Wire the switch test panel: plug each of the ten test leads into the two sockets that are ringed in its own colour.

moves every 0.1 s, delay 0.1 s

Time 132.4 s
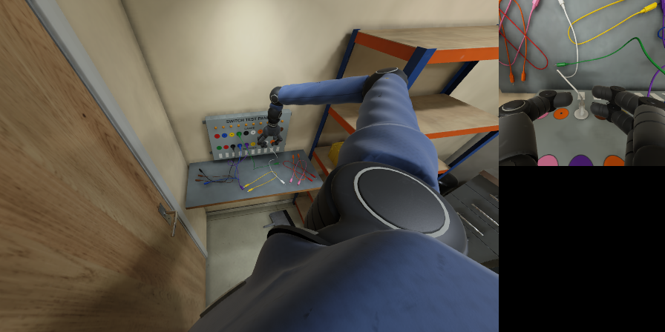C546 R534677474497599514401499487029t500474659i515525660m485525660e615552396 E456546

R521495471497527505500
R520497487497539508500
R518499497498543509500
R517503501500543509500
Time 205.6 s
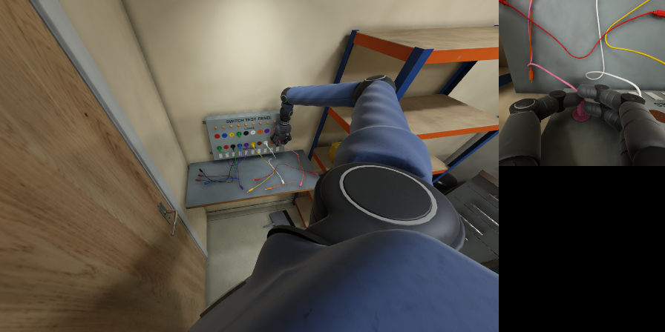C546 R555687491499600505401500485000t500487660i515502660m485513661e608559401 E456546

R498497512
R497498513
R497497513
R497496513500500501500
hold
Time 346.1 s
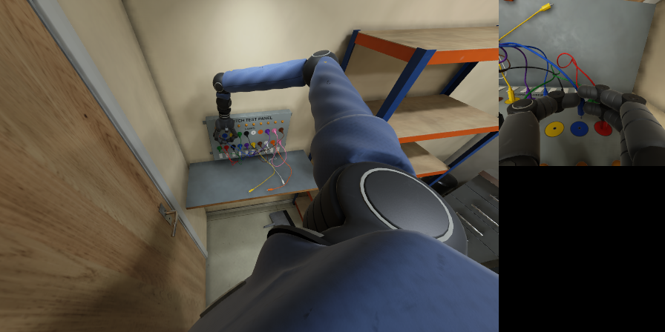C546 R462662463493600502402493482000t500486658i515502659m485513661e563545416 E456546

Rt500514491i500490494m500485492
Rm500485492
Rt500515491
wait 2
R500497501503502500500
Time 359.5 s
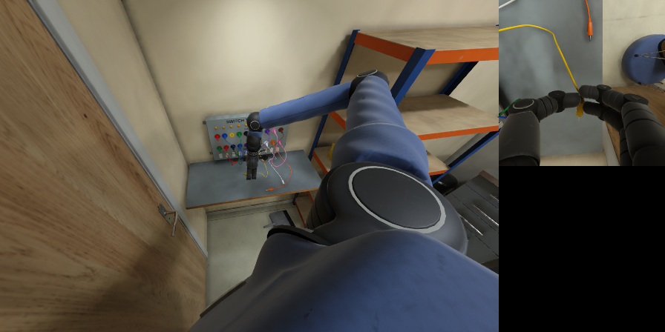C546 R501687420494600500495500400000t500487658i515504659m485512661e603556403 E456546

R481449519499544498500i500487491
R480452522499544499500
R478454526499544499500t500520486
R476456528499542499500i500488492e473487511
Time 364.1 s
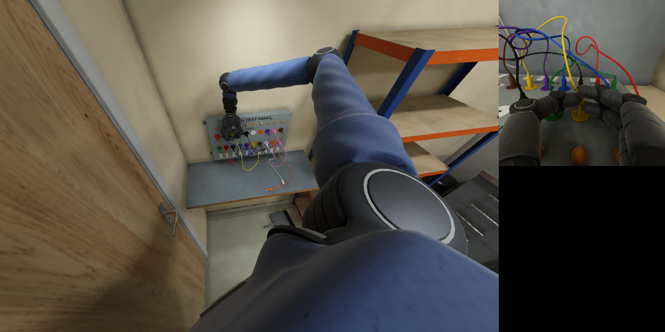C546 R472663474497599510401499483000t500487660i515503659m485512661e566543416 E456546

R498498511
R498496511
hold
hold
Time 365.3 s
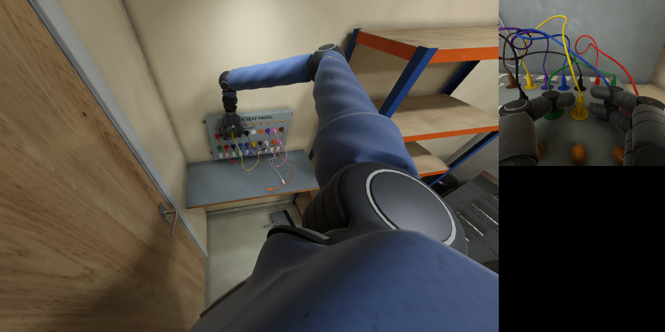C546 R473661473497599510401499484024t500476658i515522660m485523660e567541415 E456546

R513479472t500501500i500499500m500499500
R521479462t500504500m500497500
R531485457500496500500e541499488
R538493456499490499500e546501485
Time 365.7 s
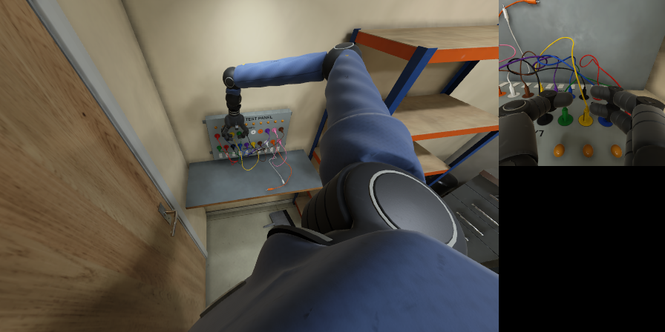C546 R480653460496599510402498483024t500475659i515522660m485523660e578539412 E456546

R542498456499478499500e550505481
R544503458499466499500e554509477
R542506466498459500500
R541510473498457499500
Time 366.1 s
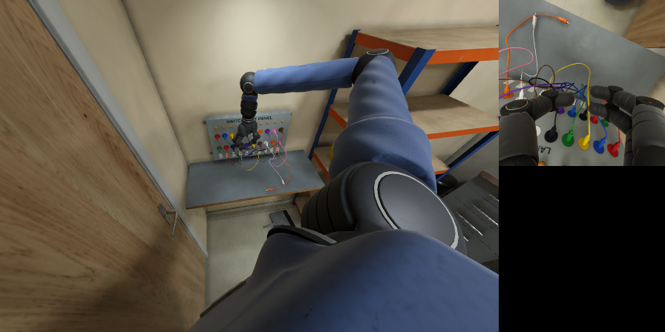C546 R500655442493599508420499440022t500477659i515522660m485522660e606543401 E456546

R538514481499458499500
R535516487499459500500
R534517491499459500500
R532517494500459499500
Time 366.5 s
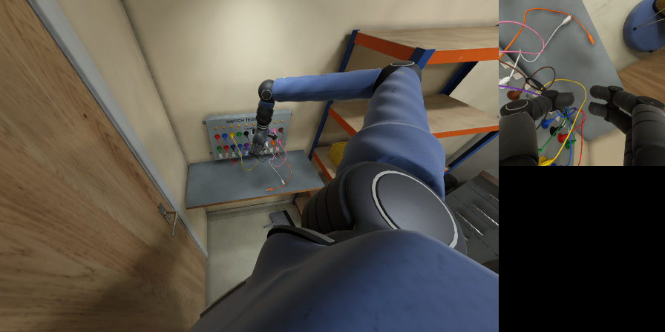C546 R514661436491600502464499407022t500477659i515522660m485522660e617547394 E456546

R532518495500459499500
R531518495500459500500
R531519495501459500500
R531518495501460500500
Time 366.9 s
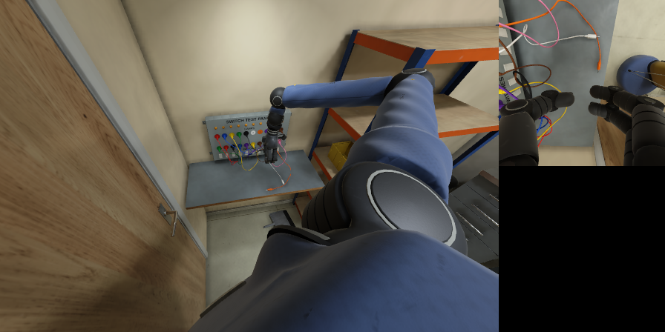C546 R530671434493600496533499406022t500477659i515522660m485522660e627551387 E456546

R531519496501459500500
R529523498501459500500
R528526499501459500500
R526531502501459500500
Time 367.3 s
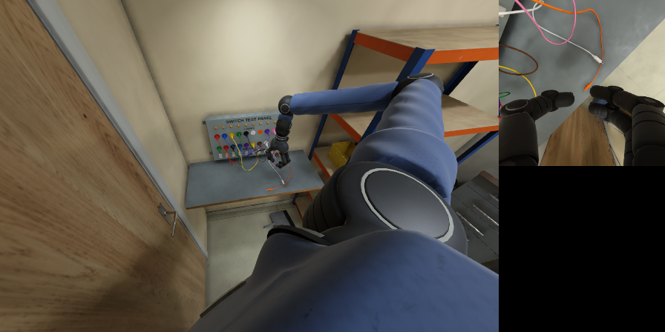C546 R543682434496600493582499443022t500477659i515522660m485522660e630553384 E456546

R524535504501459500500
R521540507501460500500e488501511
R519546510501461501500e482501516
R514545509502470501500e480501517
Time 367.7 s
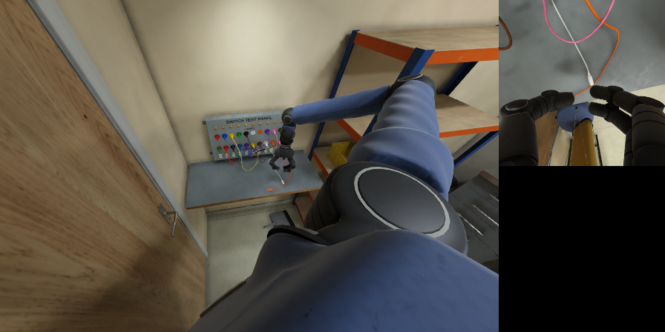C546 R552699437500600492600499493022t500477659i515522660m485522660e627555387 E456546

R510540506502482500500e481506513
R506531502501492500500e484507511
R504523499e488508508
R500512499501500501500e493507504
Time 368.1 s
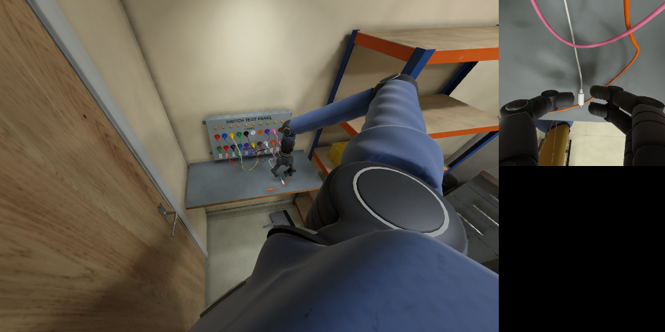C546 R556715439502600493598499518022t500477659i515522660m485522660e619556392 E456546

R500505498e498506501
hold
R499499499
hold
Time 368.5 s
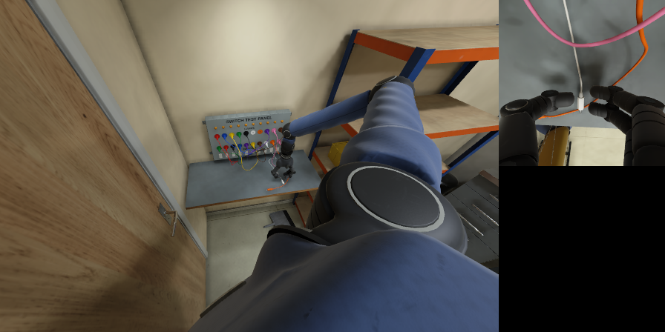C546 R556718439501600493598500518022t500477659i515522660m485522660e618558393 E456546

hold
R499505501500497500500
R498512503500495500500e488510507
R499516500
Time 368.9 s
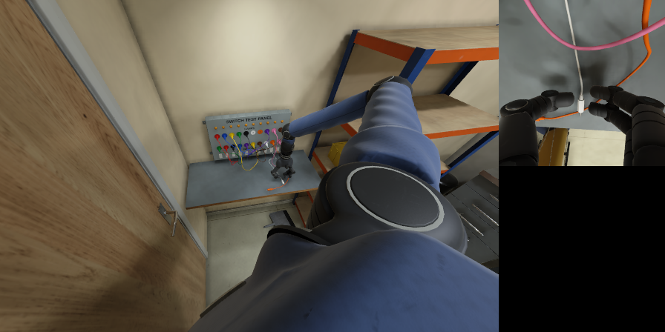C546 R556720441501600493598500520022t500477659i515522660m485522660e617558394 E456546

R502517494
R502509488501500500500
R503501485
R503499487
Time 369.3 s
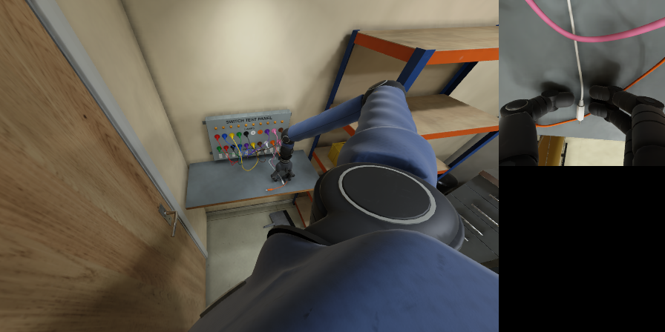C546 R557726438502600494598500522021t500477658i515520659m485522660e615561395 E456546

R502499493i500502502
hold
Ri500503502
hold
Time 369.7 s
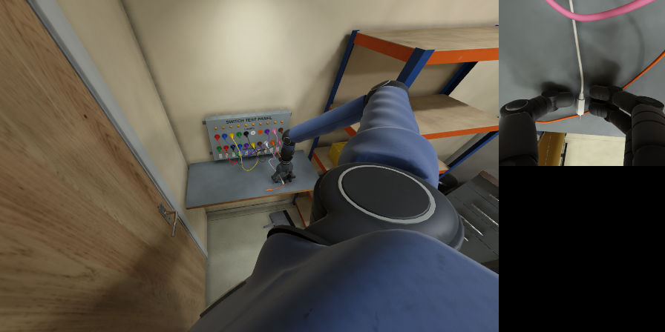C546 R557726436502600494598500522021t500477659i515520659m485522660e617561394 E456546

hold
R499499500t500499500
R499499501t500504500i500498502m500496500
R499500501t500505500i500496501
R500501500m500495500
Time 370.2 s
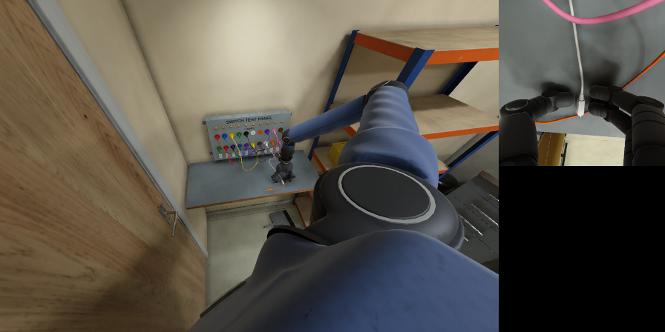C546 R557726436502600494598500522019t500479659i515520659m485520660e617561394 E456546

Rt500504500i500496501m500495500
Ri500497501
Rt500503500i500497501m500495500
Rt500503500i500497501m500495500
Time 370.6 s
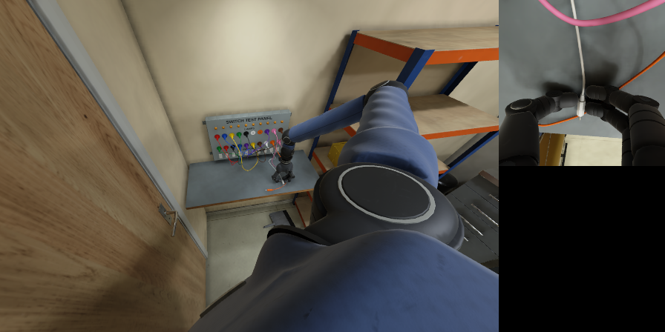C546 R557726437502600494598500522009t500483658i515515659m485515660e616561394 E456546

Rt500498500i500497501m500501500
Ri500497501m500501500
Ri500496501
hold
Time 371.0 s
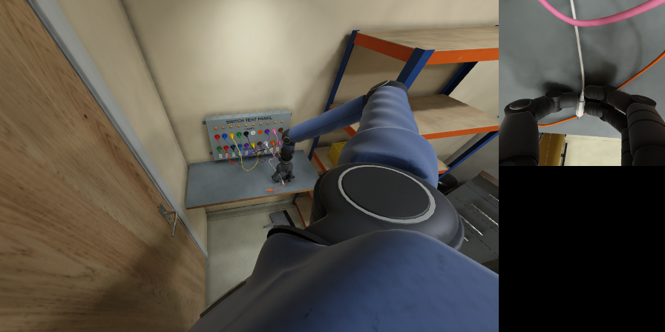C546 R557726437502600494598500522008t500482658i515512659m485515660e616561394 E456546

Ri500497502
Ri500497502
Ri500497501
Ri500496501
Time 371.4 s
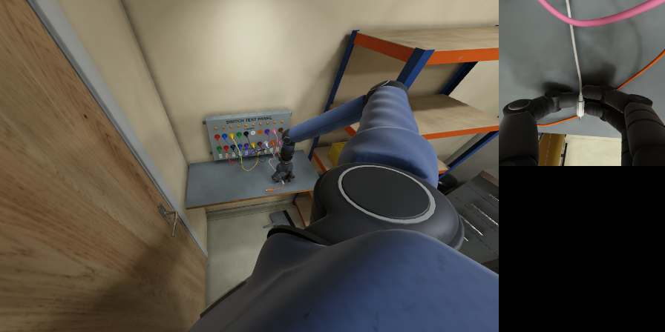C546 R557726437502600494598500522007t500482658i515508659m485515660e616561394 E456546

Ri500496501
hold
Ri500496501
Rt500507498i500497499m500495498
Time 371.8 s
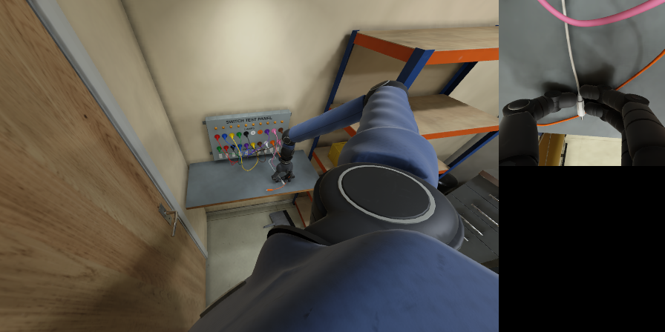C546 R557726437502600494598500522006t500481658i515505659m485515660e616561394 E456546

Rt500515493i500492495m500489495
Rt500521488i500487491m500483491
Rt500520488i500486491m500483491
hold
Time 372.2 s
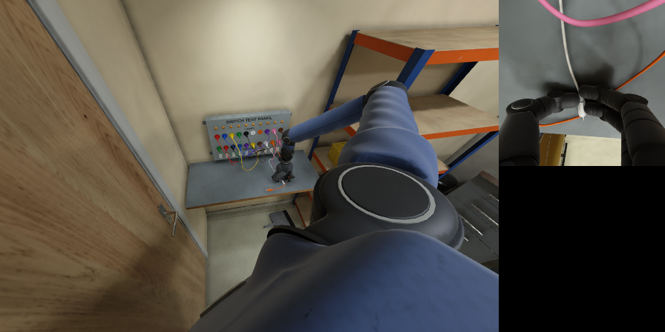C546 R557726437502600494598500522000t500486657i515503658m485514659e616561394 E456546

hold
R499492498m500482491
R499483498
R500470498500502500500t500517489i500487492
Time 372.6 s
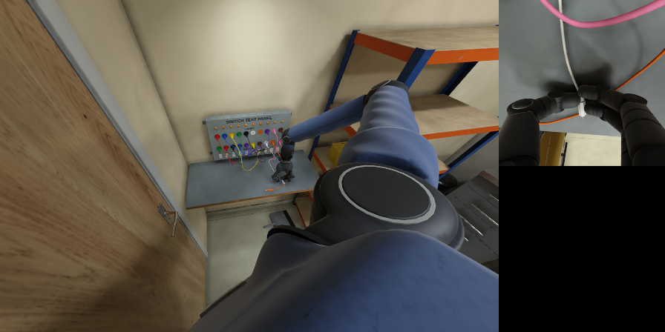C546 R557723436502600494598500522000t500486657i515503658m485514660e618560393 E456546

R499459498500506500500t500514492i500490495m500485493
R498450496500519500500
R497445495500533499500t500516490i500488493m500483491
R497447494500541498500t500518488i500486491m500482490
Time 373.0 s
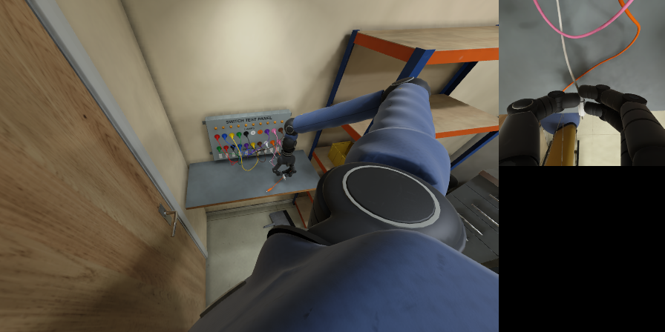C546 R556706435500600494600500501000t500486658i515503659m485514661e626557388 E456546

R496453495500544498500t500519487i500485490m500481489
R495457496499544498500
R493459497499544498500
R490463498499545498500
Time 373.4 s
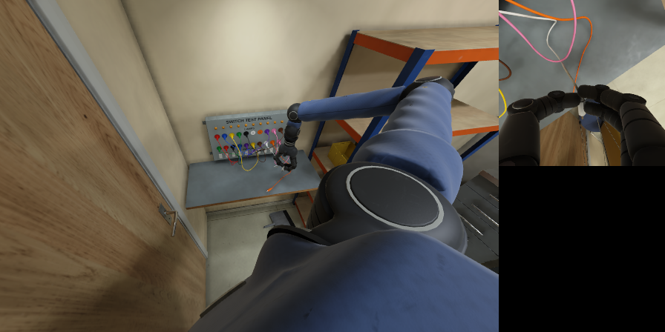C546 R554686434498600495580499441000t500486658i515502659m485514661e634554381 E456546

R487465500499545499500
R483468502498544499500
R481470505498544499500
R477473507499544499500
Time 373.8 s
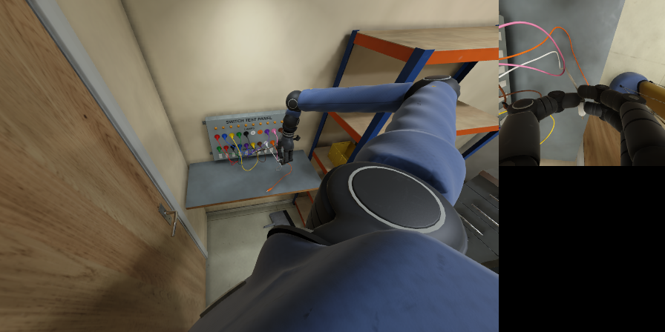C546 R548672435496600495525497403000t500486658i515502659m485514661e636552379 E456546

R475475508499543499500
R473477509499544499500
R473478511499544500500
R471478514499544500500
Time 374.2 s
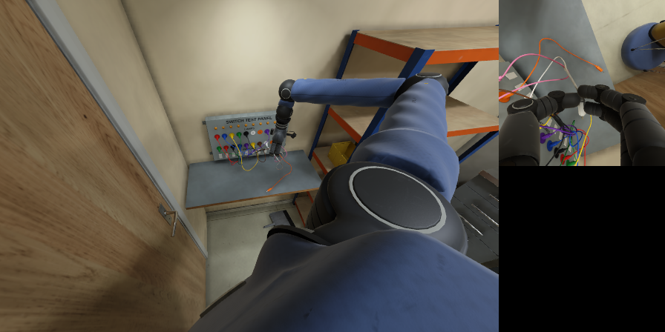C546 R537662439494600498459495409000t500486658i515502659m485514661e631552383 E456546

R470480518499544500500
R466485524499544500500
R464490530499543500500
R465497535500534500500
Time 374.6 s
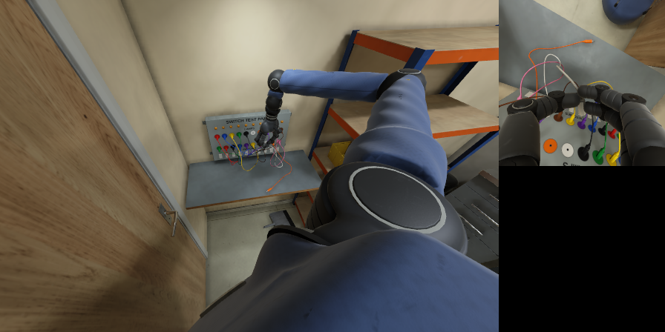C546 R521654451493600500408494461000t500486658i515502659m485514661e617552394 E456546

R468503538500524501500
R478509534501513501500
R487513528501504500500
R493512521
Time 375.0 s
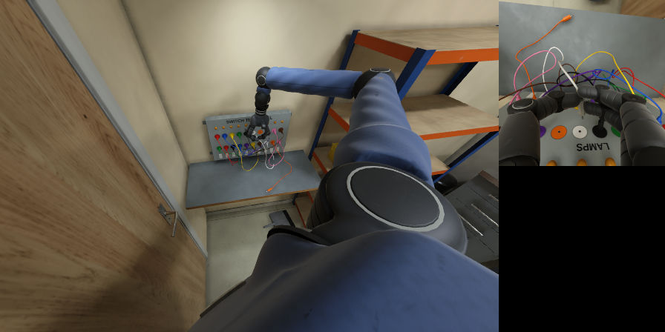C546 R511658465493600501402493483000t500486658i515502659m485514661e606554401 E456546

R497510514e485485509
R499506507e490479506
R500501504
Rt500518488i500486491m500482490
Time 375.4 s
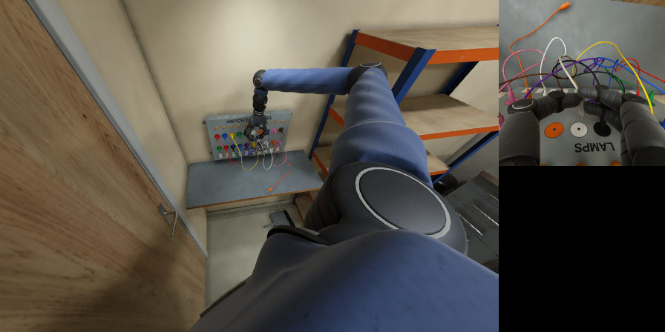C546 R509661471493600502402493483000t500486658i515502659m485514661e600550404 E456546

Rt500516490i500488492m500483491
Rt500514492i500490494m500485493
hold
Rm500485492
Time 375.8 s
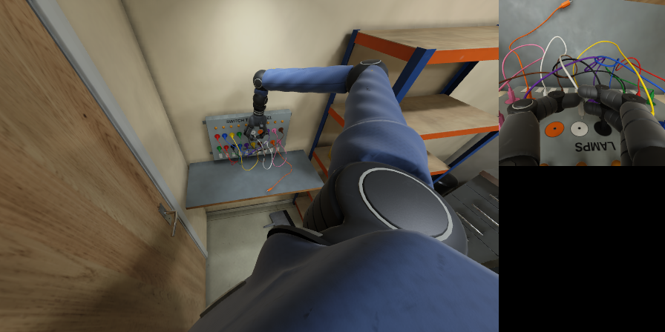C546 R509661471493600502402493482000t500486658i515503659m485514661e599549404 E456546

hold
hold
hold
hold
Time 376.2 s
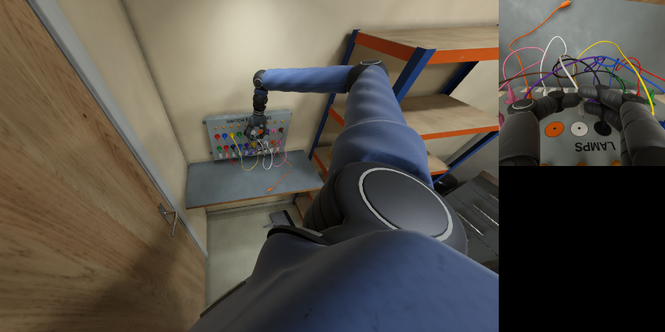C546 R509661471493600502402493482000t500486658i515503660m485514661e599549404 E456546

hold
R499499503501504500500
R498499507501507500500
R498498509500506500500
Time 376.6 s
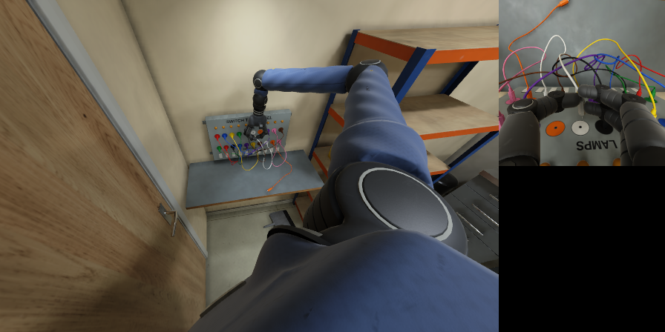C546 R509662473493600503401493487000t500486658i515503660m485514661e598549405 E456546

R498498510500504500500
R499499507
R499500503501501500500
R499500502
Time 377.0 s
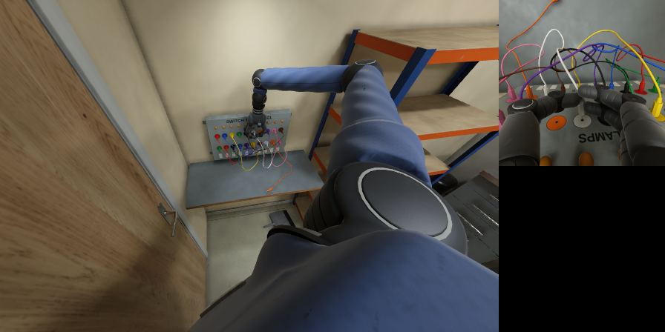C546 R508662477493600503401493491000t500486658i515503660m485514661e596549406 E456546

R499500502
R499499502
R499498503t500516490i500488492m500484491
Rt500517489i500487491m500483490
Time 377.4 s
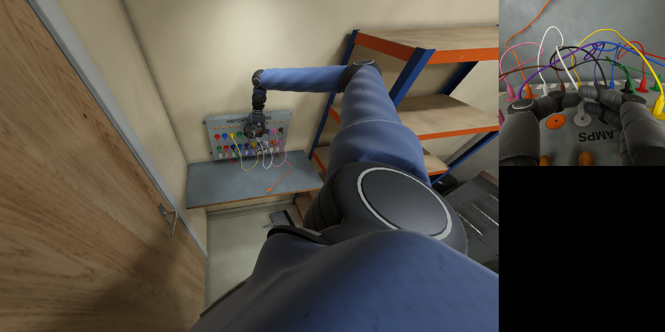C546 R508662478493600504401493492000t500486658i515503660m485514661e595549406 E456546

Rt500519487i500485490m500481489
Rt500520487
hold
hold
R499498501
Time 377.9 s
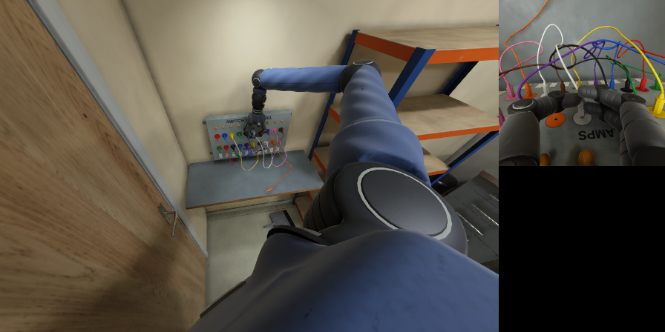C546 R508662479493600504401493492000t500486658i515502660m485514661e595549407 E456546

R499497504
R499498504
R498498505
R498498506
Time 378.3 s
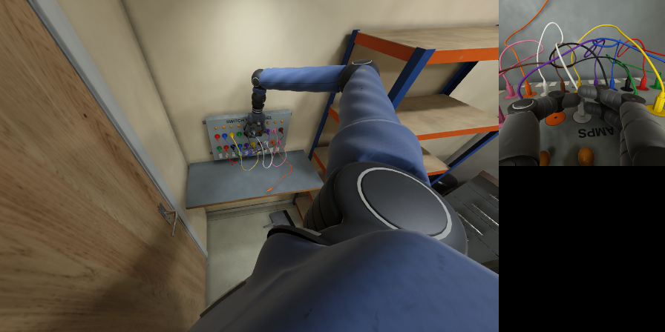C546 R508662480493600504401493491000t500486658i515502660m485514661e594549407 E456546

R498497508
R498497509
R498498511
R498498512
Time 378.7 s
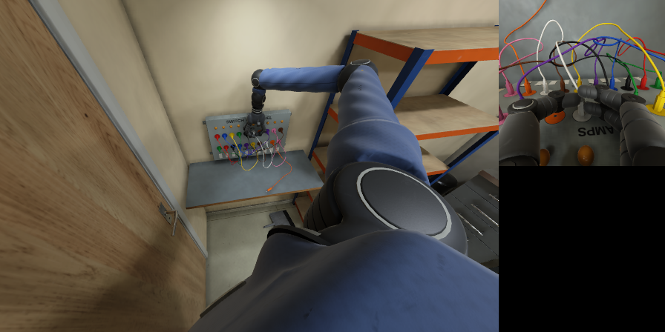C546 R507662482493600505401493490000t500486658i515503660m485514661e593550408 E456546

R497498512
R497496512
hold
hold
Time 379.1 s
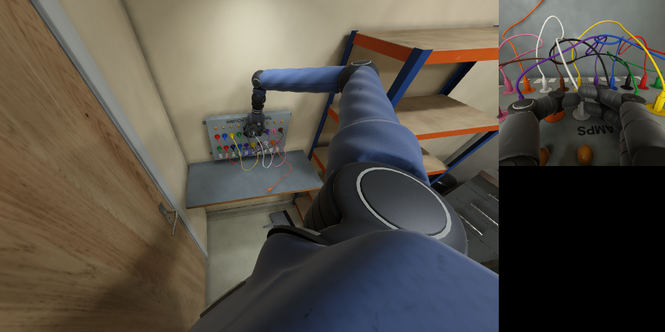C546 R507663483492599507401493488000t500486658i515503660m485514661e593550409 E456546

R498496508t500518488i500487491m500483490
R499497504t500507494i500500495m500493494
R499497502t500495500i500514499m500504498
R500497500t500490502i500518500m500508499
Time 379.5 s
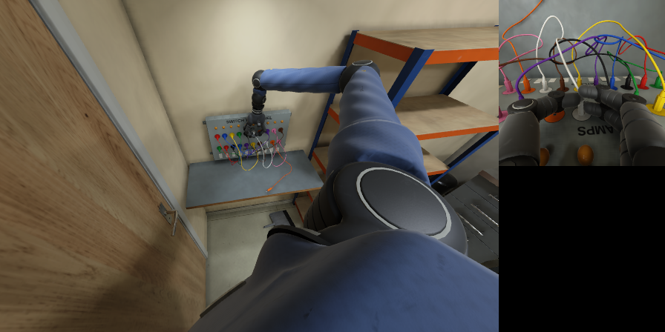C546 R507663482492599507401493489002t500486658i515507659m485514660e594550407 E456546

R499497499t500489502i500518501m500509500
R499496497t500492500i500511501m500509500
R500489492t500498499i500504500m500507500
R502482484m500505500
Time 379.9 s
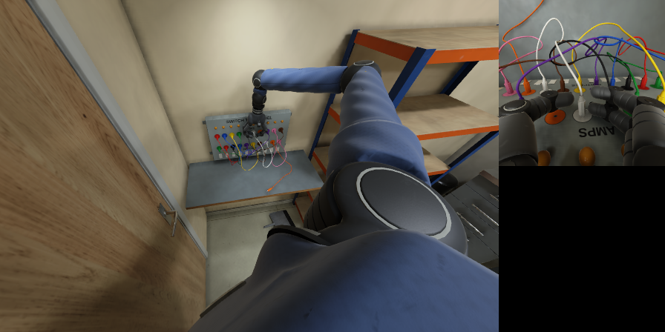C546 R508662480492600506401493490024t500476659i515523660m485522660e595550406 E456546

R508479471i500499500m500501500
R513481459m500498500e526496487
R519490450499497500500e532498482
R522498446499491499500
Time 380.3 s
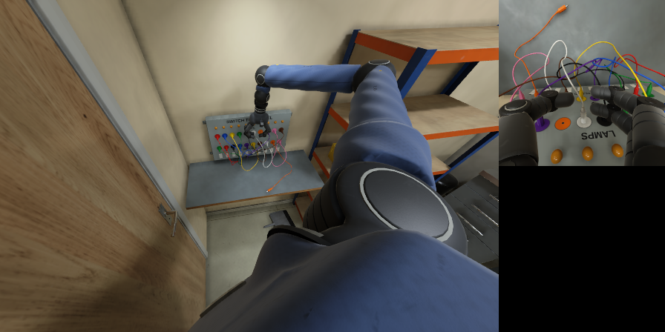C546 R512655467493600505401493491024t500476658i515522660m485524660e604548402 E456546

R523505445499479499500
R522510446499468499500
R521518451499461499500
R519525456500457499500
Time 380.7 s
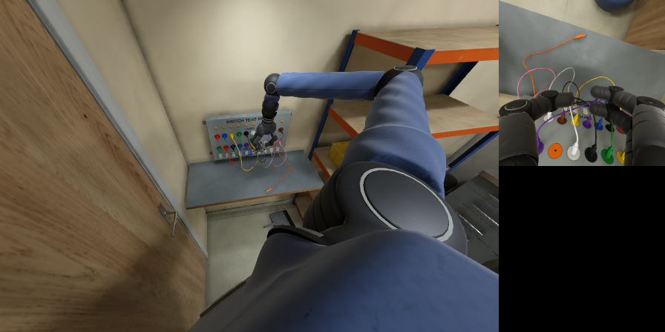C546 R521659444493600503410495456023t500476658i515522660m485523660e619550393 E456546

R516531466500456499500
R514537474501456500500
R511541479501456500500
R510541481501456500500
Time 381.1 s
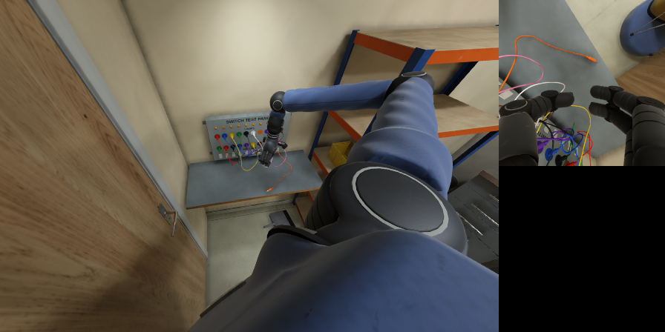C546 R529677430494600499465497406023t500476658i515522660m485523660e626553388 E456546

R510543481501456501500
R511545481501457502500
R511546482502460502500e496504504
R511548482502464501500
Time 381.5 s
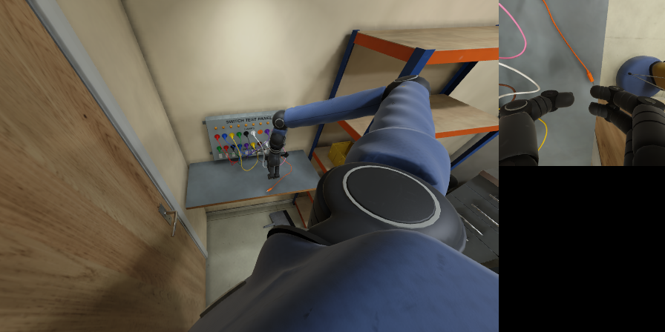C546 R533695423495600497522498402023t500476658i515522660m485522660e625556388 E456546

R508543486501474501500
R506537490501485501500
R503528494501493501500
R501519496
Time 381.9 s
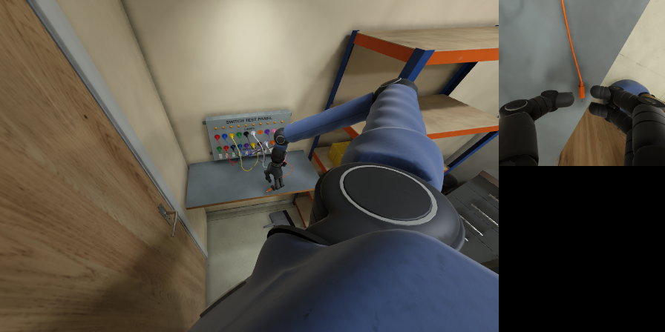C546 R537714419496600496553499416023t500476658i515522660m485522660e621559391 E456546

R500510498
R500503498
R500499499
R500498499
